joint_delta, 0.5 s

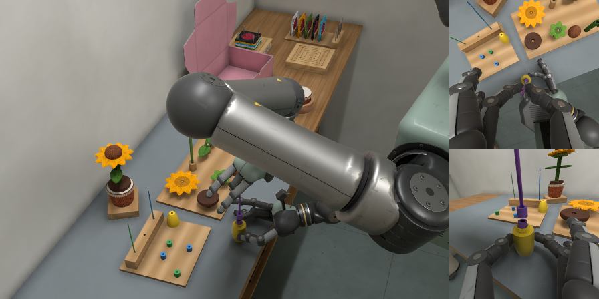R joints -22 -6 -16 103 -26 -8 77, 469 83 36, 74 65 -17, 66 -75 0, 29, tips 0 -24 144, 23 78 145, 0 22 146, -23 78 145. L joints 116 21 -117 129 -67 -13 -91, 471 87 186, 38 0 -93, -24 -97 -9, 0, tips 0 10 144, 23 -78 145, 0 -8 146, -23 -78 145. Torso joints 737. Base. Camera -27 843 1061, 45 -62 -64, -82 -57 -2

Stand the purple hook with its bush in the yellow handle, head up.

R500500500499500499500485t500512496i500500500m500481493r500500500 L488497493495504487497500t500494497i500500500m500510495r500499500 B500500500
